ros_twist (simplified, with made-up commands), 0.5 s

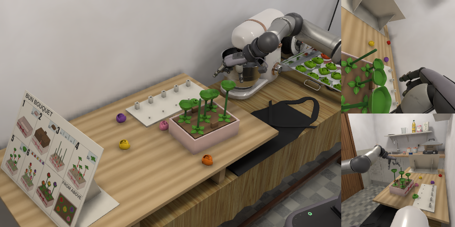R 502 -327 372, 1 -21 -98, 84 -53 12, 60, tips 13 -10 103, 13 89 104, 5 37 63, -8 34 55. Base. Camera 1239 769 1167, -34 -73 -59, -91 41 2

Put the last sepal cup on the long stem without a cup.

twist: {linear: {x: -0.001, y: 0.001, z: 0.040}, angular: {x: 0.00, y: 0.00, z: 0.00}}
gripper: {position: 0.027}
thumb: {thumb_x: 0.000, thumb_y: 0.044, thumb_z: 0.001}
index: {index_x: 0.000, index_y: -0.039, index_z: 0.001}
middle: {middle_x: 0.000, middle_y: 0.000, middle_z: 0.000}
ring: {ring_x: 0.000, ring_y: 0.000, ring_z: 0.000}
cmd_vel: {linear: {x: 0.000, y: 0.000}, angular: {z: 0.000}}
